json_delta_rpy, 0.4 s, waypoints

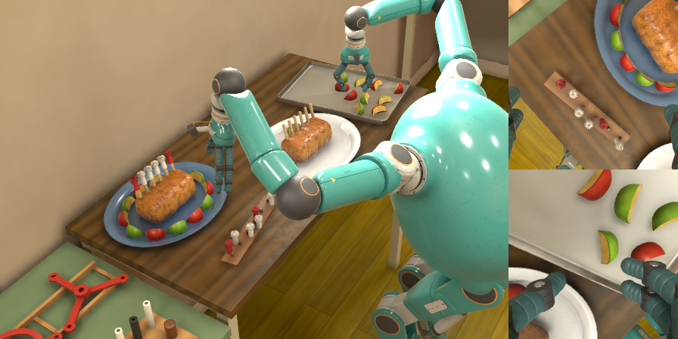R 429 -256 952, 0 0 -100, -81 -58 0, 50, tips 0 -34 145, 12 33 147, -12 33 146. L 438 450 1090, 18 11 -98, 75 -66 7, 126, tips 0 75 145, 12 -74 147, -12 -74 147. Base. Camera -395 1415 2048, 47 -64 -61, -83 -56 -6

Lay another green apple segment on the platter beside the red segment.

{"right": {"position": {"x": -66.0, "y": -99.8, "z": -31.9}, "rotation": {"roll": 0.3, "pitch": 0.5, "yaw": 10.0}, "thumb": {"thumb_x": 0.0, "thumb_y": -0.3, "thumb_z": 0.0}, "index": {"index_x": 0.0, "index_y": 0.5, "index_z": 0.2}, "middle": {"middle_x": 0.0, "middle_y": 0.5, "middle_z": 0.0}}, "left": {"position": {"x": -0.5, "y": 0.2, "z": 0.1}, "rotation": {"roll": 0.1, "pitch": 0.0, "yaw": 0.0}}, "base": {"forward": -0.1, "left": -0.1, "turn_left": 0.0}}
